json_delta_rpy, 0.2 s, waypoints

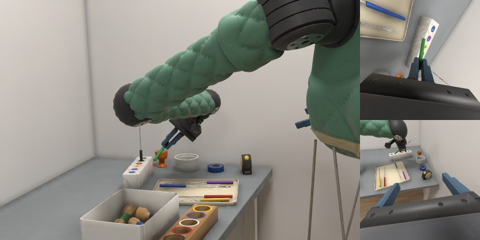R 607 -271 231, 83 43 -36, 52 -83 21, 110. L 920 78 137, 45 55 -70, 34 62 71, 9. Camera -846 1072 634, 84 -50 -20, -52 -85 -4

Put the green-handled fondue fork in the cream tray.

{"right": {"position": {"x": 0.0, "y": 0.2, "z": 0.0}, "rotation": {"roll": -0.1, "pitch": 0.0, "yaw": 0.0}}, "left": {"position": {"x": -33.9, "y": 7.1, "z": -10.5}, "rotation": {"roll": 8.7, "pitch": 14.1, "yaw": -14.5}, "grip": 0.00}}
